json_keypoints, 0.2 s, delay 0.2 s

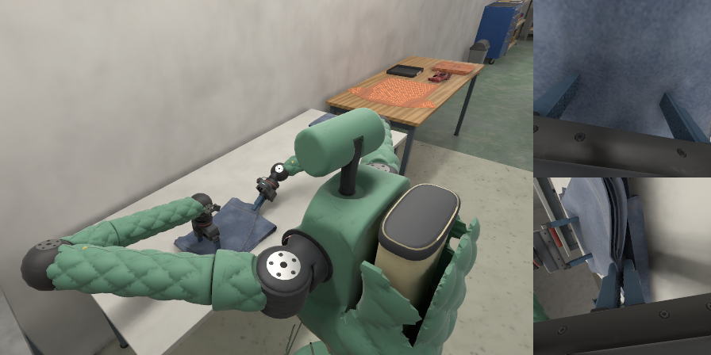R 575 -163 44, 0 87 -50, 0 -50 -87, 6. L 573 109 29, 0 0 -100, -100 0 0, 103. Base. Camera -236 599 955, 57 -60 -56, -74 -67 -5
{"right": {"points": [575.8, -267.4, 103.6, 575.5, -156.9, 55.0, 575.5, -170.0, 32.3]}, "left": {"points": [573.9, 109.4, 149.1, 511.8, 109.2, 29.4, 635.0, 109.6, 28.8]}, "base": [0.0, 0.0, 0.000]}

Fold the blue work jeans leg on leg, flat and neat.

{"right": {"points": [569.7, -271.1, 114.2, 570.8, -160.9, 65.2, 570.6, -173.3, 43.6]}, "left": {"points": [573.8, 109.5, 146.4, 511.7, 109.2, 26.6, 635.1, 109.6, 26.2]}}
